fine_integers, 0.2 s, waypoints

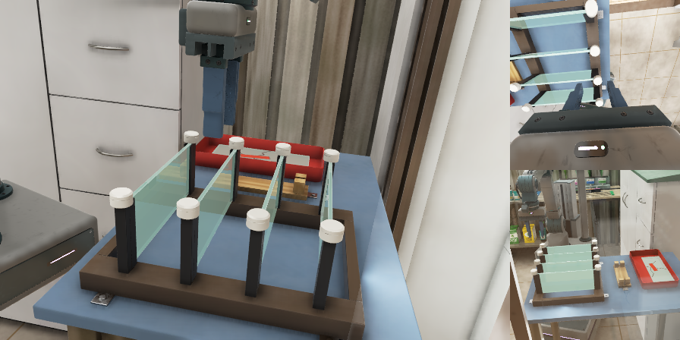R 505 117 257, 0 0 -100, 32 -95 0, 46. Camera 742 -251 375, -42 83 -37, 87 48 8
50546,11681,25698,30971,5048,1,4590

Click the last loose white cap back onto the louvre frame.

50070,11630,25992,30978,5037,-90,4590
